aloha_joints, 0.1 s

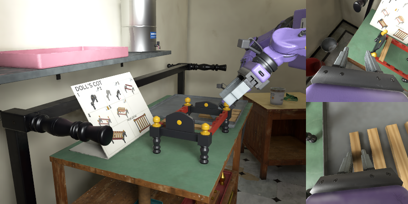R joints 31 74 97 123 -21 79 87, 398 -345 786, 55 -30 -78, -48 -88 0, 29. L joints 92 76 79 127 30 62 42, 542 259 1027, 70 -10 -71, -14 -99 0, 50. Torso joints 810. Base. Camera 793 993 1204, -5 -97 -25, -100 5 -1
[1.606, 1.329, 1.373, 2.224, 0.531, 1.083, 0.736, 0.53, 0.547, 1.288, 1.688, 2.149, -0.359, 1.383, 1.523, 0.31, 0.810, 0.000, 0.000, 0.000]

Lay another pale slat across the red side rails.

[1.606, 1.330, 1.373, 2.224, 0.532, 1.082, 0.736, 0.53, 0.595, 1.334, 1.704, 2.235, -0.314, 1.438, 1.464, 0.00, 0.810, 0.000, 0.000, 0.000]
